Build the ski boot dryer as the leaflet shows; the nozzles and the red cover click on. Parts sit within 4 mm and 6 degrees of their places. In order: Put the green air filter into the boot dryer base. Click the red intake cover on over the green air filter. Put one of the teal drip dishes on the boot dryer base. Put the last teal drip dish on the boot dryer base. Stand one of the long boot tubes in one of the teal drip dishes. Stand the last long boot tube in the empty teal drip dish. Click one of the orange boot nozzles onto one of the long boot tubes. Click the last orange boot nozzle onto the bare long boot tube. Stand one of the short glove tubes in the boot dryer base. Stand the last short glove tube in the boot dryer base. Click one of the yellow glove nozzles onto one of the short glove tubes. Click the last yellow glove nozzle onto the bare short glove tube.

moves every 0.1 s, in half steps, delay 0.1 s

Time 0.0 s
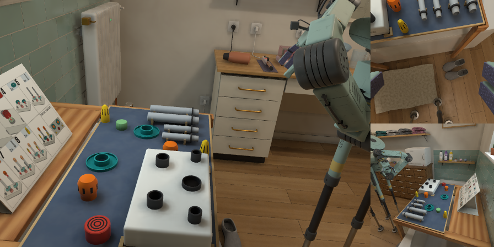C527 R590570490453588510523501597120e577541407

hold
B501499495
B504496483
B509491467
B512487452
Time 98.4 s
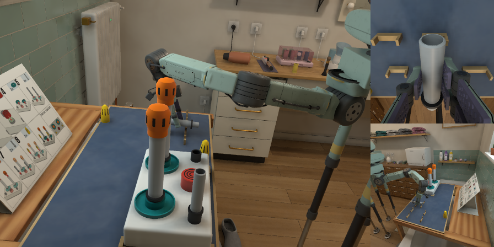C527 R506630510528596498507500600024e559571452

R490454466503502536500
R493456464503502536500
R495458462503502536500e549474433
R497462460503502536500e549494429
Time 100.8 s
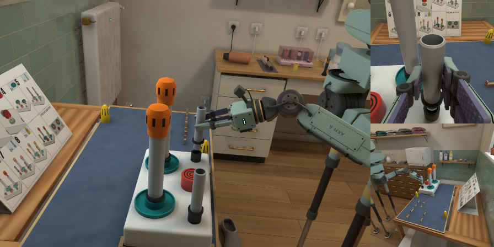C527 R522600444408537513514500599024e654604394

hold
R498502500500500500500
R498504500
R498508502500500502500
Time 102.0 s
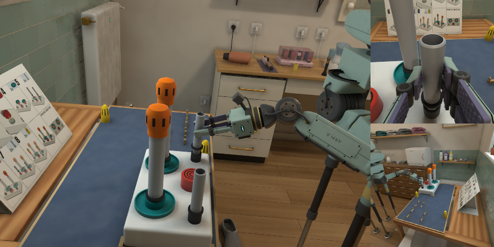C527 R522605444408537513514500599024e654609394

R500512500
R500512500
R500512500
R500512500
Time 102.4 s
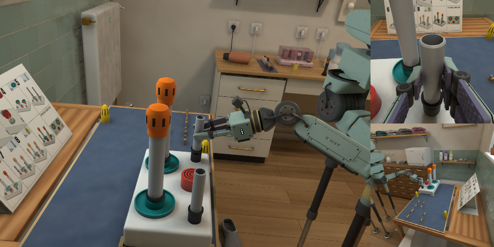C527 R522608444408537513514500599024e654611395

hold
hold
R502500498500500500520
hold
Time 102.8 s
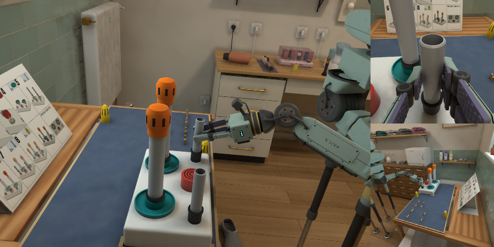C527 R522609444408537513514500599025e655612395

hold
hold
hold
hold
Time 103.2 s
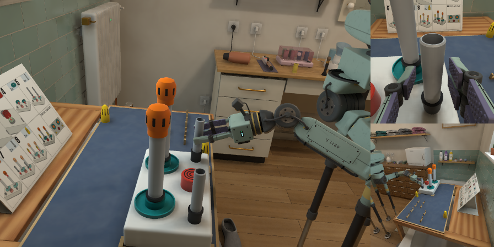C527 R522609444408537513514500599045e655612395

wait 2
R524490496e528484502
R546482495500500498500e552472505
R556478499498498488500
R550484507496496476503
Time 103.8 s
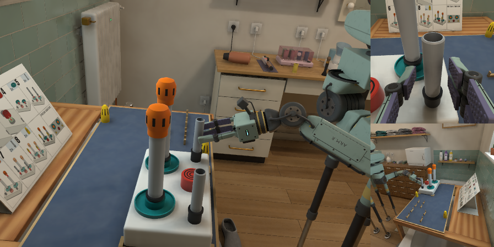C527 R527607443408537513514500599045e660609396

R536492517496496468500
R522500524497496464505
R509506536497494464500
R505510546497492464504
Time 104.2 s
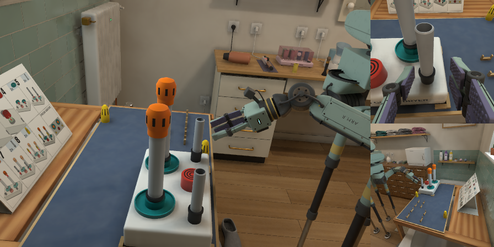C527 R535605447419559509510500599050e657587394

R501512556496490466500e410402505
R499514566498490466505e398402515
R493520568499490464500
R489522562500490464500
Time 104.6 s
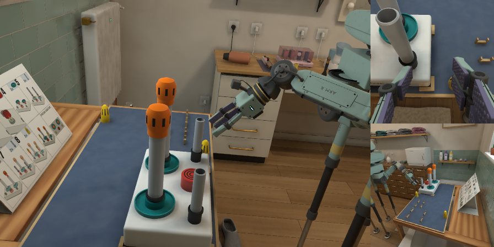C527 R535607458434575503504500600057e642572395

R485526552500492466500e390468526
R483532542500492468500e392500524
R484542530500494474500e416514517
R490544516500496484500
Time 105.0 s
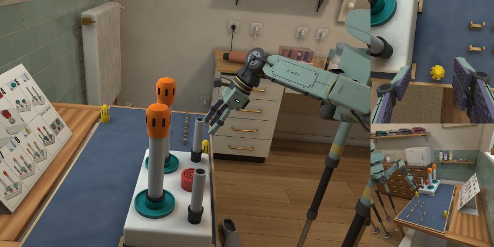C527 R532614470457590499497500600058e614564401

R496530506500498492500
hold
hold
hold
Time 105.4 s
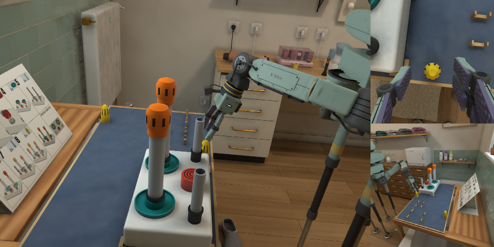C527 R531619471462592498495500600058e611565402

R500518500
R498538500500502500497
R498554500
R500560500500500500496
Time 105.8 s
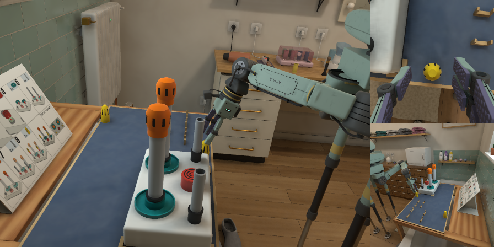C527 R531625471462592498496500600055e611566402

R500558500
R500554500
R500540502
R500528502500500500469
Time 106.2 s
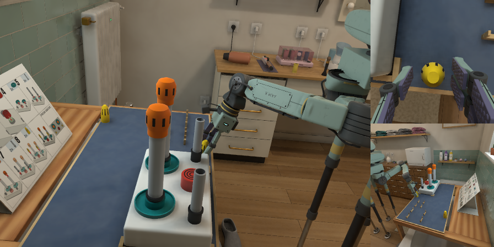C527 R531637471462593498496500600053e609573401

R500514500
R500508498
hold
R500500500
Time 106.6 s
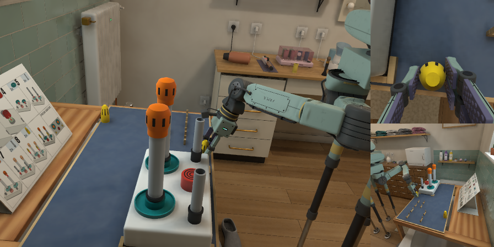C527 R531640471462593498496500600033e608573401

hold
hold
R500474500
R500446498
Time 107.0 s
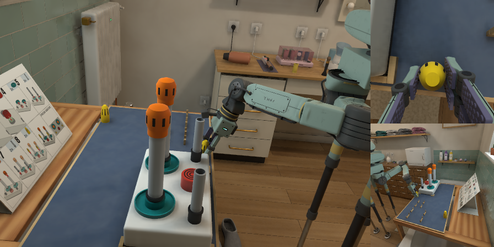C527 R531639471462593498496500600033e609573401

R498420496500498500500
R496404492500496500500
R496396490500496500500
R496394488500496500500
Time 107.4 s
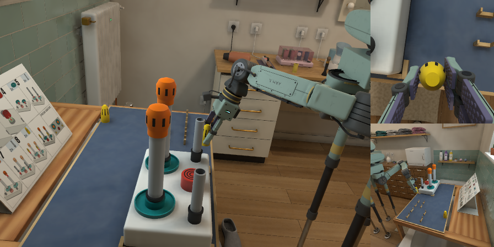C527 R530618470462592498494500600033e612564402

R494396488500496500500e502482506
R492396484500494500500e490496506
R490400480500492500500e490486510
R486402472500490500500
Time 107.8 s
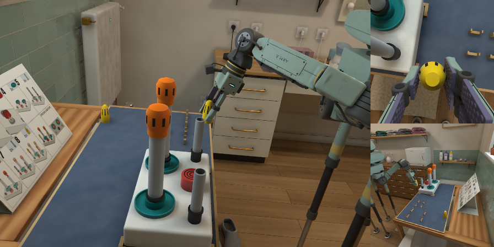C527 R529599467462592497491500600033e612562403

R481410458500486500500
R475426440500482500500
R473460424500482500500
R473494416498486500500
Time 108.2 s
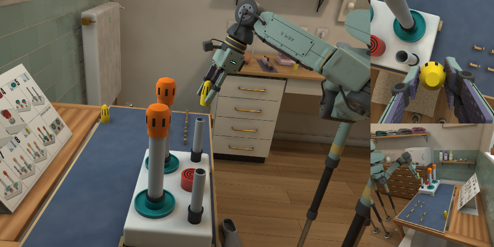C527 R524581455463593493479499598033e613555406

R479524430498492500500
R487538458
R496528484498498502500
R500512496
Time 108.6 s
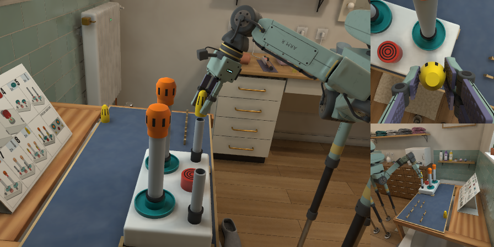C527 R521586444463592491475500597033e616559403

hold
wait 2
R500504500
R498508500502500498500
R498510500
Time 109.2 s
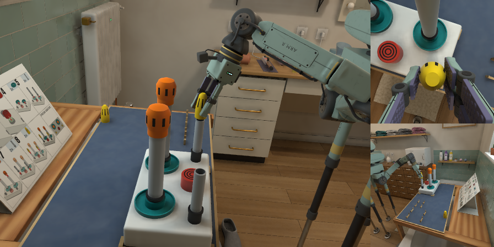C527 R521587444463592490474500597033e616559403

R500510500
R500512500
R500512500
R500512500
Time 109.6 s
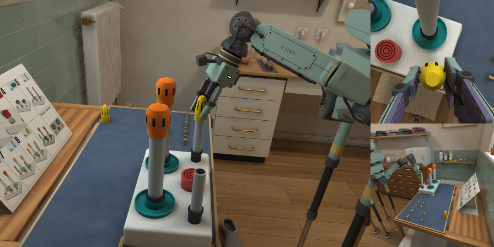C527 R521589444464593491474499597033e616560403

R500514500
R500514500
R500514500
R498516500
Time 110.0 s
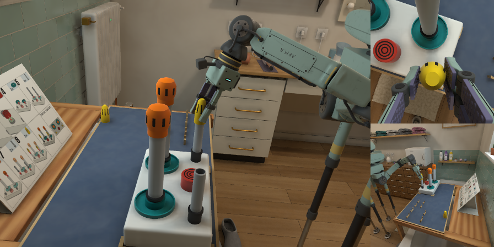C527 R521591444463593491474499597033e616561402

R498518500
R498518500
R498522500
R496528500500500498500
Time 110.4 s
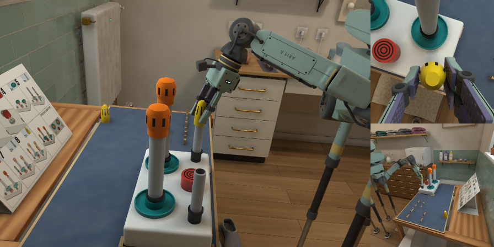C527 R521592444463592491474500597033e616561402

R498502500500500500500
R498502500500500498500
hold
hold
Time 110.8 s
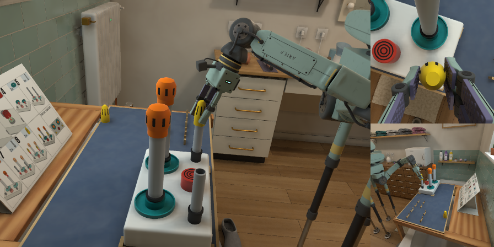C527 R521592444463592490474500597033e616561402

hold
hold
R500500500500500498519
hold
hold
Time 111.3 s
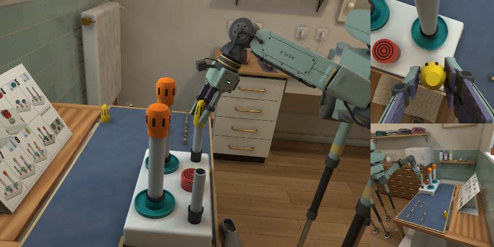C527 R521592444463592490474500597033e616561402

hold
hold
hold
hold
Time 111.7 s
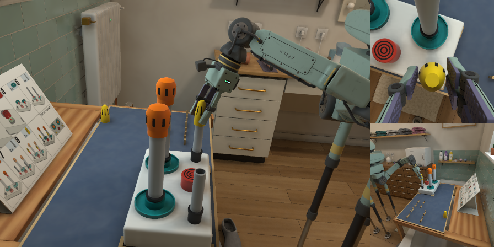C527 R521592444463593490474500597043e616561402

hold
R500470500
R498440502
R490416512500502502500
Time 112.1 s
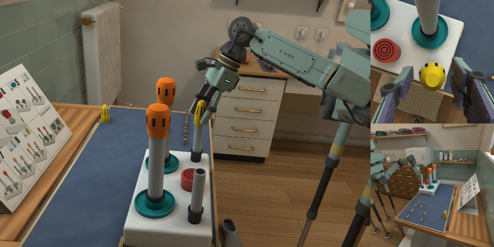C527 R521590444464593490474500597052e616560403

R476410524500506506500
R451430547498512510500e438494527
R431464567496514512503e420510531
R421502575498514512500
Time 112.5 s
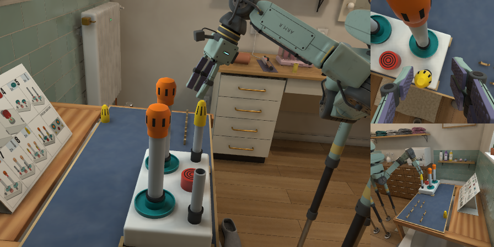C527 R514572452459591492480499598052e604555410

R419518579498514512500
R419530579498512512500e417534537
R417538579500512510500e415544539
R417544579500512508500e425534543
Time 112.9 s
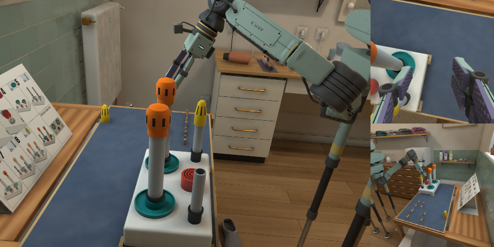C527 R497576468451587495489500599055e587560418

R423542577500510508500e437524545
R425542575500510510500
R421546575500510510500
R423546575500510508500
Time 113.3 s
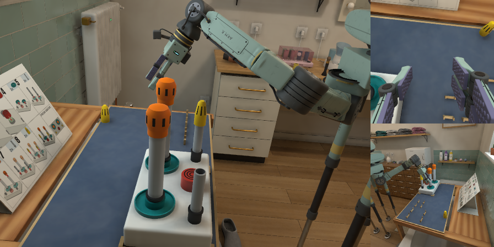C527 R480584484447585499497500600055e574564429

R423546577500510508503
R423546575500510508500
R425546573500510508500
R423550575502512508500
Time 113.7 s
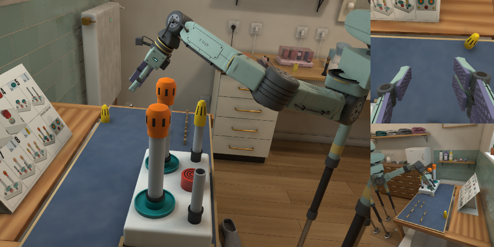C527 R464594500443582502504500600058e563569443

R423550575502512510500
R425552575502512510500
R429552575500512510500
R429556573500512510500
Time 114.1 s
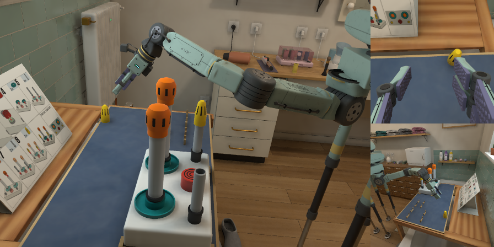C527 R448604516439579508513499599058e555576460

R435560567502512508500
R449562553502510508500
R468556534500508506500
R484534514
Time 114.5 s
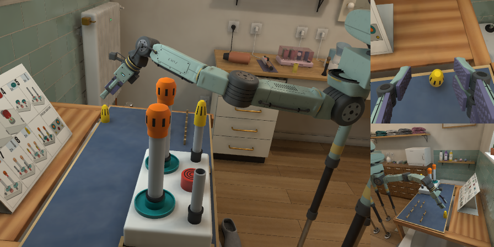C527 R436616528436576513520500598058e551584475

hold
hold
R500502500
hold
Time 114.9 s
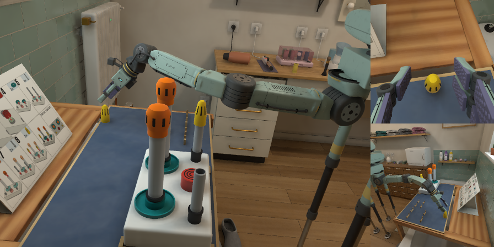C527 R435618529436575514521500598058e551585475

hold
R500520502
R500540502502500500497
R500558502
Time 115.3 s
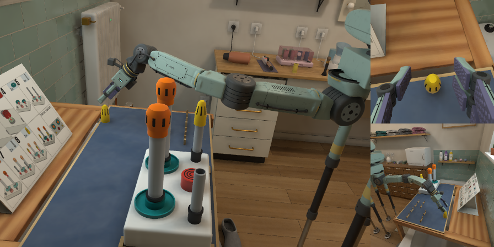C527 R435620530436575514521500598058e551585475

R500562500500500500496
R500562500
R500554500
R500544500
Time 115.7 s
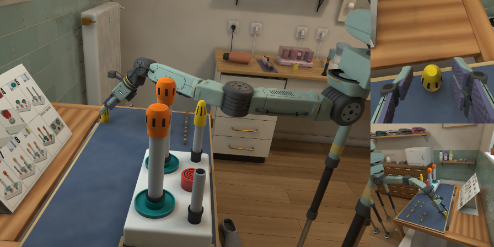C527 R435634530436575514521500598053e551593474

R500530500500500500469
R500516500
R500506500
hold
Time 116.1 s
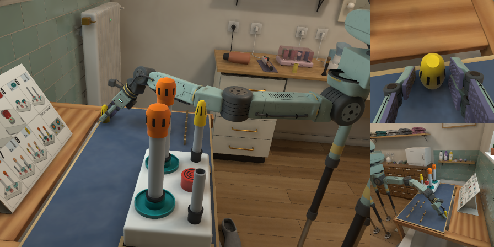C527 R435640530436575514521500598039e551595474

hold
R502472498
R506442492
R514418472500496500500
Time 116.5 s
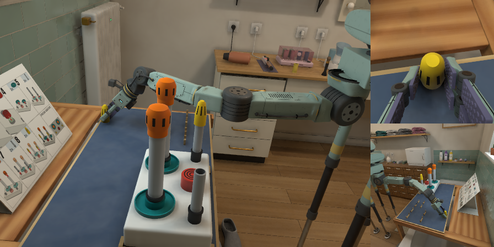C527 R435636530436575514521500598033e551592472

R525412452500494500500
R531408440500492500500
R533410440500494498500
R533408438500492498500
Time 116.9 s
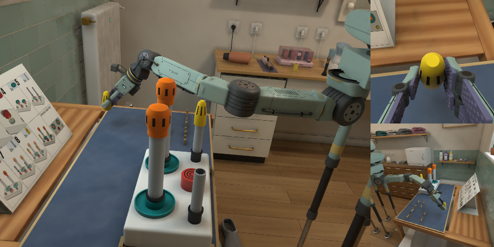C527 R439620521435575512518500598033e553585463

R535410436500492498500
R537414435500492500500
R537418433500490500500
R541420429500490498500
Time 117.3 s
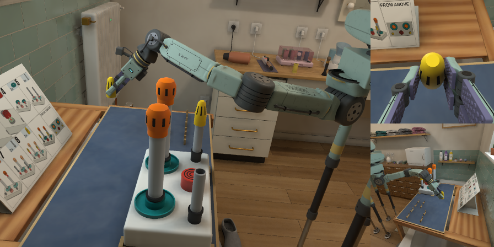C527 R448599506434575508512500599033e560572448

R543424429500490498500
R545428425500488500500
R545430423500486500500
R547434421500486498500
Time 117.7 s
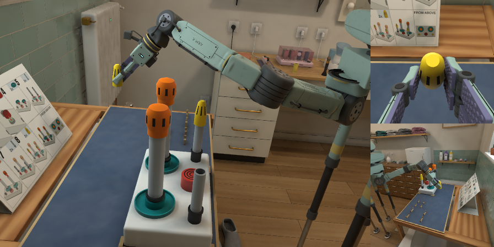C527 R457583491434575502504500600033e568564438

R551436419500484498500e543472457
R553440419500484498500
R553444417500484498500
R555444415500484500500e539494459
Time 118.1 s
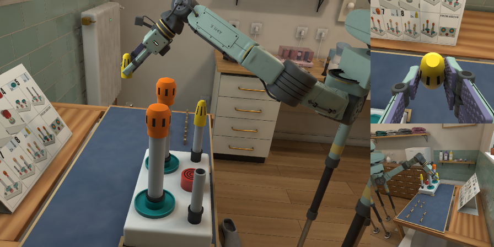C527 R466571476434575496494500600033e575560431

R557446413500482500500e537502461
R557452411500482498500
R557454411500482498500
R557458409500482500500
